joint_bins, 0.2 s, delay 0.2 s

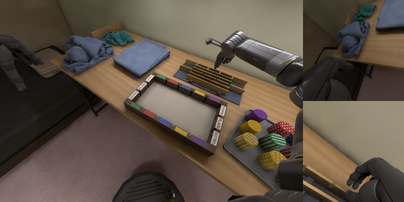R joints 104 57 -100 68 56 -65 67, 650 -530 69, 7 -7 -100, 69 -71 10, 8, tips 15 35 124, 23 58 125, 6 58 125, -10 40 66, -21 39 60. L joints 99 61 -56 113 74 -97 46, 497 284 237, 0 0 -100, -100 0 0, 96, tips 15 12 123, 21 -106 124, 4 -106 125, -13 -107 122, -28 -104 102. Torso joints 183. Base. Head -11 43. Camera 154 -17 467, 59 -14 -79, -19 -98 3

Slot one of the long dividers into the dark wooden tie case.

124 127 128 127 126 131 131 21 128 128 128 128 128 128 128 128 128 128 128 128 128 128 128 128 128 128 128 128 128 128 255 128 128 128 128 128 128 128 128 128 128 128 128 128 128 128 128 128 128 128 128 128
